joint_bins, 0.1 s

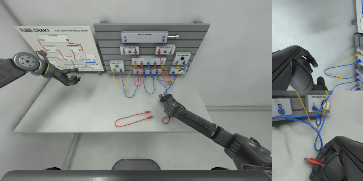R joints 24 41 -56 102 -7 -62 128, 542 -188 0, 47 39 -79, 64 -77 0, 2, tips 14 28 90, 15 48 92, 5 37 56, -8 34 51, -17 33 45. L joints 80 77 -84 100 114 -57 128, 528 292 237, 42 -87 -25, 6 -25 97, 14, tips 14 -21 90, 14 -58 92, 5 -37 62, -8 -34 56, -18 -33 50. Torso joints 710. Base. Head 0 52. Camera 128 1 613, 62 0 -78, 0 -100 0

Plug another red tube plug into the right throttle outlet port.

126 133 129 137 129 123 128 0 128 128 128 128 128 128 128 128 128 128 128 128 128 128 128 128 128 128 128 128 128 128 45 128 128 128 128 128 128 128 128 128 128 128 128 128 128 128 128 128 128 128 128 128
